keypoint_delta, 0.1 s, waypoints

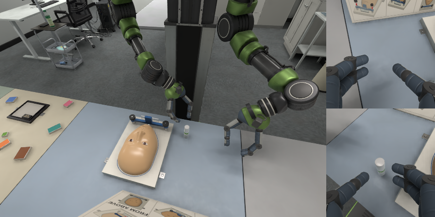R 60 525 446, 27 70 -66, -93 0 -38, 38, tips 0 -28 145, 12 27 147, -12 27 147. L 225 488 275, -40 80 -45, -81 -8 59, 40, tips 0 29 146, 12 -28 146, -12 -28 147. Base. Camera 1425, -3 72 69, 100 5 0

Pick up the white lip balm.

R500498499496502499504502503t500501500i500500500m500500500 L499499499504503499497501504t500500500i500500500m500500500 B500500500
